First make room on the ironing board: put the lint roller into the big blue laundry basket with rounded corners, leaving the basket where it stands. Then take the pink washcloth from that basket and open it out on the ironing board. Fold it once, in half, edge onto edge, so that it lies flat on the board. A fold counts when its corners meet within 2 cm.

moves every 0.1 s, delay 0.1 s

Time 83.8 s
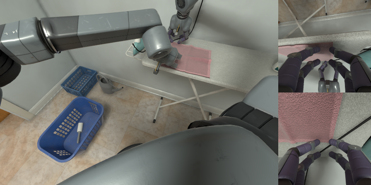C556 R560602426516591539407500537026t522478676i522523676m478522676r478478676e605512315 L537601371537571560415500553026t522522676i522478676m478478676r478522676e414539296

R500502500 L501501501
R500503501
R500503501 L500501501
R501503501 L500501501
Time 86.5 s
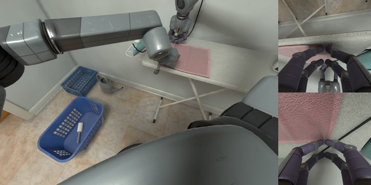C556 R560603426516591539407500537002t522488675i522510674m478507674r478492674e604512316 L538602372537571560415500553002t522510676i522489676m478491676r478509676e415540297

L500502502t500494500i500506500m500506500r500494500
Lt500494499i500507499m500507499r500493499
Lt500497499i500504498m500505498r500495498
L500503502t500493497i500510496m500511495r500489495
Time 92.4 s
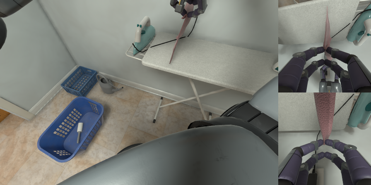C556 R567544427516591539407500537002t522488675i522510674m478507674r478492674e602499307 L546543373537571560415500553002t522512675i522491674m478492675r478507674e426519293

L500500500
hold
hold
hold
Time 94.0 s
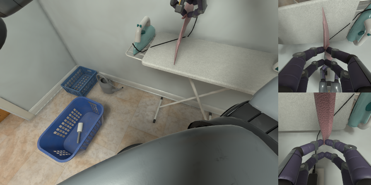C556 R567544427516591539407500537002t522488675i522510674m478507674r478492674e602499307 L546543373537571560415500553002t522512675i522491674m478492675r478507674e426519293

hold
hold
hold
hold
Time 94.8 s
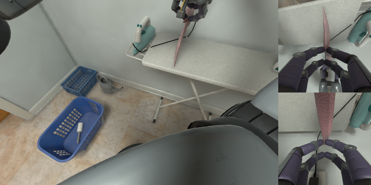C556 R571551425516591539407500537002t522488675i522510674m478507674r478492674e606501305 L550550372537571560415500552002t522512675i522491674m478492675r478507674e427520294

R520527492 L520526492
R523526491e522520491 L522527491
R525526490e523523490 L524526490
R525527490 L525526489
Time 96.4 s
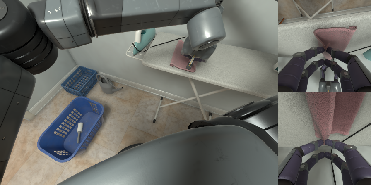C556 R586590419516591539407500537002t522488675i522510674m478507674r478492674e624528299 L565589366537571560415500553002t522512675i522491674m478492675r478507675e438531299

R484507507 L484508506
R486506505 L487506505
R492503502 L493503503
hold
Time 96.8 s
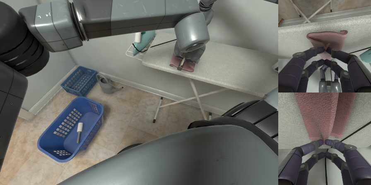C556 R581593422516591539407501537002t522488675i522510674m478507674r478492674e621525303 L560591368537571560415500553002t522512675i522491674m478492675r478507675e434532299

L500500499
hold
hold
hold
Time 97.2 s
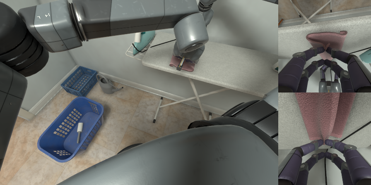C556 R581593422516591539407500537002t522488675i522510674m478507674r478492674e621525303 L559592368537571560415500553002t522512675i522491674m478492675r478507675e434532299

hold
L499499500e501495499
R500499500 Le501495499
hold
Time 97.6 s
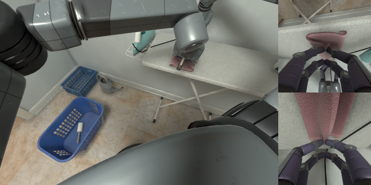C556 R581593422515591539407500537002t522488675i522510674m478507674r478492674e621525303 L559591368537571560415500552002t522512675i522491674m478492675r478507675e434531299

hold
hold
R501492500 L501492499500501500500
R502483499 L502483499500502500500
R502472498 L503473498500503500500
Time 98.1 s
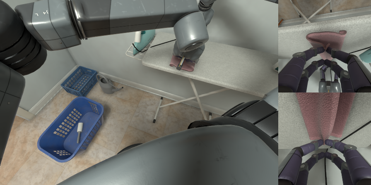C556 R581590422515591539407500537002t522488675i522510674m478507674r478492674e621525302 L560589368538571560415500553002t522512675i522491674m478492675r478507675e433530298

R502465497 L504464497500504500500
R504460497e500492495 L506460497500505500500
R507460497e500493495 L508461496500504500500
R509466496e500494495 L510466496500502500500
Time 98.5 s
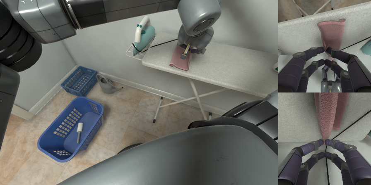C556 R583575421515591539407500537002t522488675i522510674m478507674r478492674e621521300 L562573367541571557419500559002t522512675i522491674m478492675r478507675e434527297

R511471495 L512471495500501500500
R514476494 L514476495
R517480493 L517481493
R520489492 L520488492
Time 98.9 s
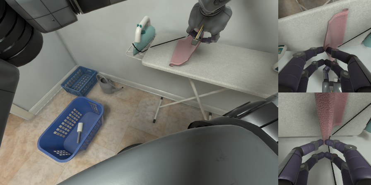C556 R589561418515591539407500537002t522488675i522510674m478507674r478492674e623521297 L569560364542571556420500560002t522512675i522491674m478492675r478507675e440522296

R521496492 L521496491
R518500493 L518500492
R513501495500501499500 L513500495
R506500497 L507500497
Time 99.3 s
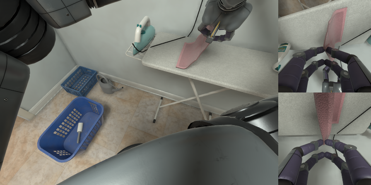C556 R597560415515591539407499537002t522488675i522510674m478507674r478492674e626527294 L576559361542571557420500560002t522512675i522491674m478492675r478507675e447521296

hold
hold
hold
hold
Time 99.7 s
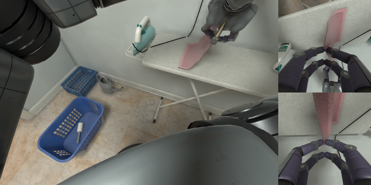C556 R598560415516591539407500537002t522488675i522510674m478507674r478492674e627526294 L577559360542571557420500560002t522512675i522491674m478492675r478507675e448521296

hold
R500499499
R500499498 L500500499
hold
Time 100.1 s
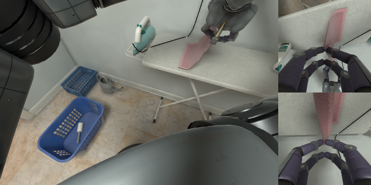C556 R598560414516591539407500537002t522488675i522510674m478507674r478492674e627527293 L577559360542571557420500560002t522512675i522491674m478492675r478507675e448521296

hold
R500499500
hold
hold
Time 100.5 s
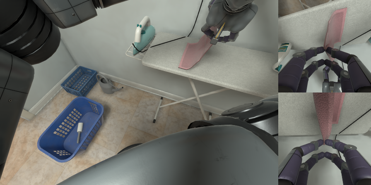C556 R598560414516591539407500537002t522488675i522510674m478507674r478492674e627527293 L578559360542571557420500560002t522512675i522491674m478492675r478507675e448521296

hold
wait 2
R502506499 L501506499
R505514498 L503514499
R508522498 L505523499
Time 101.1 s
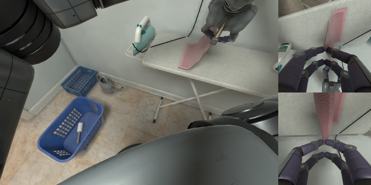C556 R599562414516591539407500537002t522488675i522510674m478507674r478492674e628529293 L578561360542571557420500560002t522512675i522491674m478492675r478507675e448522296

R511528497 L506528498
R511530497 L506531498
R510529497 L505531498
R504527498 L501527500
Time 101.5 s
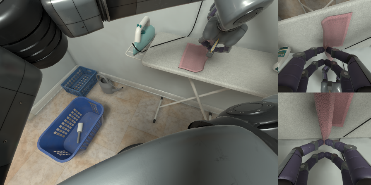C556 R604576413516590539407500537002t522488675i522510674m478507674r478492674e630529288 L581576360542571557420500560002t522512675i522491674m478492675r478507675e450526297

R498524501 L496522502
R493518503 L490517504
R489513504500499500500 L487512505
R486510506 L486510506
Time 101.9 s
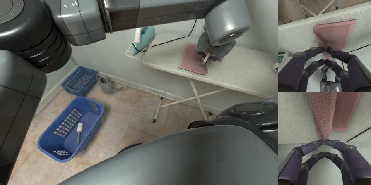C556 R601585414516591539407500537002t522488675i522510674m478507674r478492674e630531289 L578584361542571557420500560002t522512675i522491674m478492675r478507675e447529298

R484511507 L485510507
R484511507 L485511507
R485510507 L484511507
R486508506 L486509506
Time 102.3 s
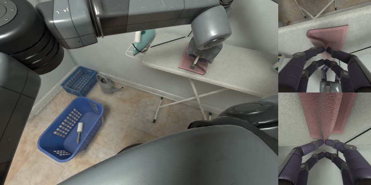C556 R595590417516591539407500536002t522488675i522510674m478507674r478492674e629538295 L572588364542571557420500560002t522512675i522491674m478492675r478507675e441531299

R488507505 L489506504
L494503502
hold
R499499499
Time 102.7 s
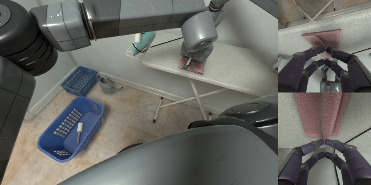C556 R592592419516591539407500537002t522488675i522510674m478507674r478492674e628543298 L568591366542571557420500560002t522512675i522491674m478492675r478507675e439532299

hold
hold
R500500500
R500500500
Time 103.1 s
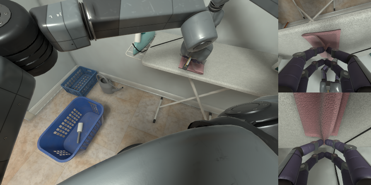C556 R592592419516591539407500537002t522488675i522510674m478507674r478492674e628543298 L568591366542571557420500560002t522512675i522491674m478492675r478507675e439532299

L500500500
R499500500
L499500501
hold
R500500500
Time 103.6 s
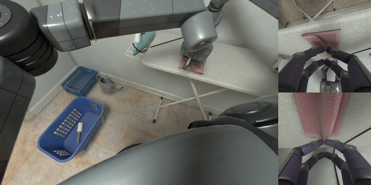C556 R591592419516591540407500537002t522488675i522510674m478507674r478492674e628544298 L568591366542571557420500560002t522512675i522491674m478492675r478507675e439532299

L500499499
R498500501 L498500500
R495501502 L494501502
R495501502t500506498i500493498m500494498r500506498 L494501503t500495498i500507497m500508496r500492496
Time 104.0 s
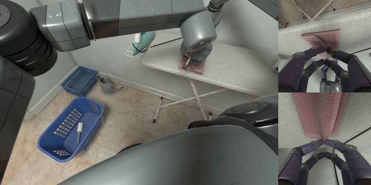C556 R590593419516591539407500536002t522488675i522510674m478507674r478492674e628546300 L567591367542571557420500560002t522512675i522491674m478492675r478507675e438533299

R497500501t500501499i500499499m500500499r500500499 L497501501t500499500i500501500m500501499r500499499
Rt500496500i500505501m500507501r500493501 Lt500503501i500495502m500493501r500507501
Rt500495501i500507502m500509502r500491502 Lt500505501i500492502m500491501r500510501
Rt500495501i500507502m500508502 Lt500505501i500492501
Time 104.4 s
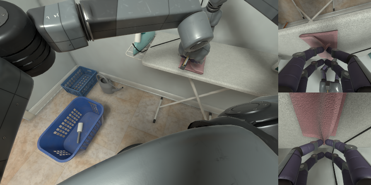C556 R590593420516591540407500537011t522484676i522515676m478514675r478485675e627547300 L566591367542571557420500560012t522516676i522485676m478486675r478514675e437533299

Ri500504501 Li500496501
Rt500492500i500509500m500509500r500491500 Lt500507500i500492500m500492500r500508500
Rt500490500i500511500m500511500r500489500 Lt500510500i500489500m500489500r500511500
Li500491500
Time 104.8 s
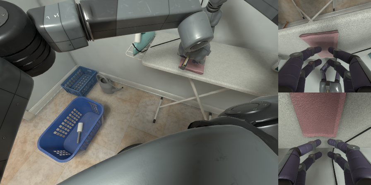C556 R590593420516591539407500537027t522477676i522523676m478522676r478477676e628547300 L566591367542571557420500560026t522523676i522478676m478478676r478522676e437533299

hold
hold
hold
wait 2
R500493500 L499492498
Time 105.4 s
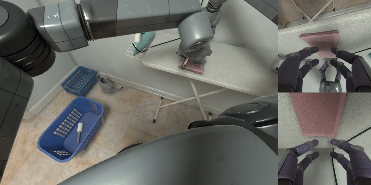C556 R590593420516591539407500537036t522473676i522528676m478527676r478473676e628547300 L566591367542571557420500560035t522527676i522473676m478473676r478528676e437533299

R500485499 L498484496
R502477496 L495478492
R505472492 L492474488
R511472486e505472483 L487473483e484483494
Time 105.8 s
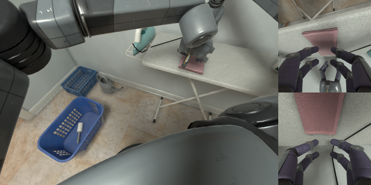C556 R591585418516591540407500536036t522473676i522528676m478527676r478473676e628546299 L565584364542571557420500560035t522527676i522473676m478473676r478528676e434529298

R517474479e507459472 L483474476e479482492
R522473472e507456462 L479474471e474483490
R526473468 L476473467e471484488
R527472468 L474473466e469484486
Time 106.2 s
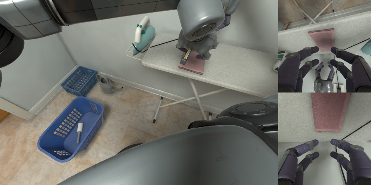C556 R601572407516590540407500537036t522473676i522528676m478527676r478473676e631528283 L555571351542570557420500560036t522527676i522473676m478473676r478528676e423521294

R526474469 L474474467
R523477473 L477476471
R519481477 L481480475
R514486484 L487486482
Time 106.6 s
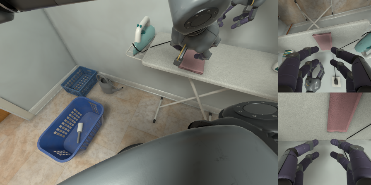C556 R610562396516590540407500536036t522473676i522528676m478527676r478473676e631521268 L546561339542570557420500560036t522527676i522473676m478473676r478528676e412516288

R509491490 L491491488
R505496495
L499499499
hold
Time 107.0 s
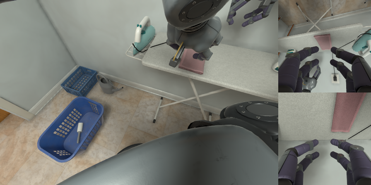C556 R614559391516590540407500536036t522473676i522528676m478527676r478473676e631520265 L542558335542571557420500560036t522527676i522473676m478473676r478528676e409515286

hold
hold
hold
hold
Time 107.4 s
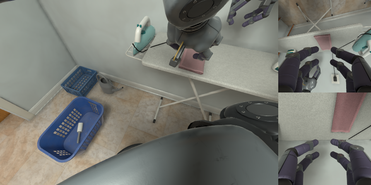C556 R614559391516590540407500536036t522473676i522528676m478527676r478473676e631520265 L542558335542571557420500560036t522527676i522473676m478473676r478528676e409515286

hold
hold
hold
hold
